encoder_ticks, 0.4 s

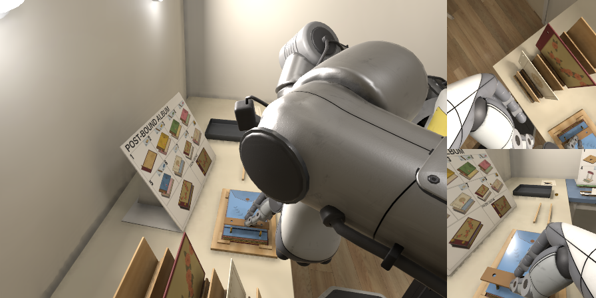R joints 116 9 -113 96 -91 88 25, 524 25 889, 57 4 -82, 3 -100 -3, 0, tips 16 38 135, 18 58 136, 7 47 73, -11 45 65. L joints 103 92 -87 110 -58 85 -50, 477 251 1125, 2 -76 -65, 2 -64 76, 10, tips 15 -31 134, 17 -69 135, 7 -47 80, -11 -43 71. Torso joints 650. Base. Camera 533 548 1411, 11 -85 -52, -99 -15 4
3372,2148,767,3139,1012,3048,2338,0,16,38,135,18,58,136,7,47,73,-11,45,65,3225,3093,1057,3300,1392,3012,1480,10,15,-31,134,17,-69,135,7,-47,80,-11,-43,71,650,0,0,2048

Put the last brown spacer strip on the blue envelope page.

3353,2132,755,3132,996,3039,2360,0,16,43,133,18,53,134,7,47,74,-11,45,65,3225,3093,1057,3301,1392,3012,1480,11,15,-31,134,17,-70,135,7,-47,81,-11,-43,71,650,0,0,2048
